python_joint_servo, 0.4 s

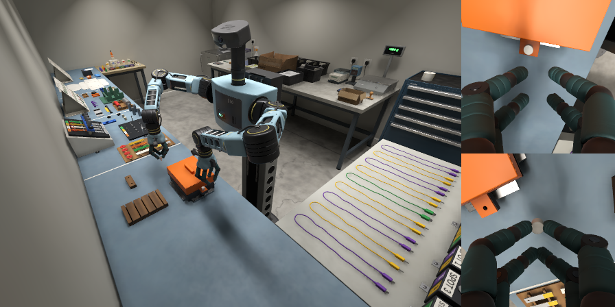R joints 107 58 -119 120 -90 73 -98, 412 -220 130, 2 0 -100, 93 -38 1, 9, tips 18 -13 130, 19 12 130, -19 4 131, -19 -7 131. L joints 103 40 -114 133 -92 73 -79, 318 104 130, 0 1 -100, -98 -18 0, 22, tips 19 19 131, 19 -19 131, -19 -19 131, -19 19 131. Torso joints 716. Base. Camera 667 739 768, -49 -65 -57, -79 62 -3
right.servo_j([1.863, 1.014, -2.072, 2.090, -1.577, 1.269, -1.713])
right.gripper.move(0.009)
right.move_thumb(0.018, -0.013, 0.130)
right.move_index(0.019, 0.012, 0.130)
right.move_middle(-0.019, 0.004, 0.131)
right.move_ring(-0.019, -0.007, 0.131)
left.servo_j([1.804, 0.700, -1.985, 2.317, -1.614, 1.268, -1.374])
left.gripper.move(0.022)
left.move_thumb(0.019, 0.019, 0.131)
left.move_index(0.019, -0.019, 0.131)
left.move_middle(-0.019, -0.019, 0.131)
left.move_ring(-0.019, 0.019, 0.131)
torso.move(0.716)
base.move(0.000, 0.000, 0.000)

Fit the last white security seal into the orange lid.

right.servo_j([1.819, 1.016, -2.112, 2.330, -1.703, 1.241, -1.832])
right.gripper.move(0.000)
right.move_thumb(0.018, -0.004, 0.127)
right.move_index(0.019, -0.003, 0.124)
right.move_middle(-0.019, -0.010, 0.123)
right.move_ring(-0.019, 0.008, 0.123)
left.servo_j([1.712, 0.643, -2.049, 2.267, -1.735, 1.201, -1.509])
